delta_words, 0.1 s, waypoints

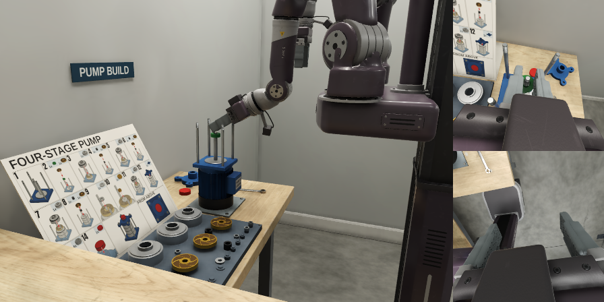R 267 24 1301, -1 100 0, 37 0 93, 94. L -31 202 1058, -79 52 32, 38 1 93, 20. Base. Camera 1180, 0 26 97, 100 0 0

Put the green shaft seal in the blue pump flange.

R right 1 tipaway 0 L right 1 down 64 tipaway 0 B500500500
